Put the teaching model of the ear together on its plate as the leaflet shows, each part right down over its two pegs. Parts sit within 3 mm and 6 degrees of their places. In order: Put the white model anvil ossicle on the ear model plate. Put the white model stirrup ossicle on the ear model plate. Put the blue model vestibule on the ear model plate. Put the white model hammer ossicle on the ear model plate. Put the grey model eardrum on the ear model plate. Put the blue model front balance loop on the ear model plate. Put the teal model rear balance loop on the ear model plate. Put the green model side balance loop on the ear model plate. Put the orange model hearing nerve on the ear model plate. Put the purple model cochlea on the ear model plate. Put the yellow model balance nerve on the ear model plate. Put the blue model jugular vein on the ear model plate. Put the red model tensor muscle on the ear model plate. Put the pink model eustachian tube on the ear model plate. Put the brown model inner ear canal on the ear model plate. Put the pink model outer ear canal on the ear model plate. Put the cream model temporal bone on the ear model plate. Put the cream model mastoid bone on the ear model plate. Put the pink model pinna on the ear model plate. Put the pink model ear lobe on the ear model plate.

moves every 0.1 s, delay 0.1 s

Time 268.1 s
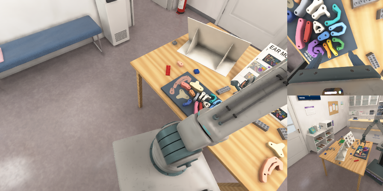C558 R616675336500600500596500527087e588540301 E484558

hold
hold
hold
hold
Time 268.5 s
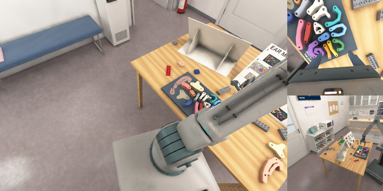C558 R616675336500600500596500527087e588540301 E484558

hold
hold
hold
R508500494 B500500500
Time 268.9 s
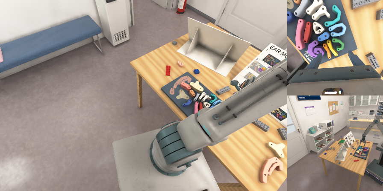C558 R616675336500600500596500527087e588540301 E484558

R518500487
R530501477500499500500
R539501470500498500500
R545501466500497500500
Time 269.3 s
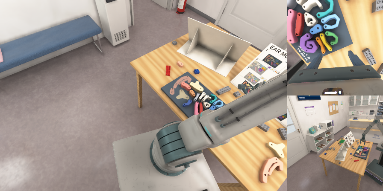C558 R625675329500600500596500528087e592542297 E484558

R548501465500496500500
R548502465500496500500
R548502465500496500500
R548501465500496500500
